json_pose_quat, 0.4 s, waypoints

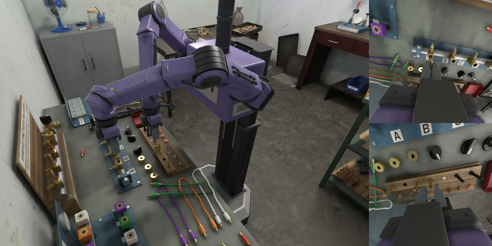R 400 36 933, 0 0 -100, 0 -100 0, 22. L 574 103 989, -1 0 -100, 1 -100 0, 6. Base. Camera 629 733 1548, -38 -70 -61, -88 48 -1
{"right": {"position": [0.400, 0.036, 0.933], "rotation": [0.001, -1.000, -0.002, 0.001], "gripper": 0.022}, "left": {"position": [0.574, 0.103, 0.989], "rotation": [0.001, 1.000, 0.004, -0.003], "gripper": 0.006}, "base": [0.000, 0.000, 0.000]}

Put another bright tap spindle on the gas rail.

{"right": {"position": [0.399, 0.035, 0.908], "rotation": [0.004, -1.000, -0.001, 0.001]}, "left": {"position": [0.574, 0.102, 0.981], "rotation": [0.001, 1.000, 0.004, -0.002], "gripper": 0.000}}
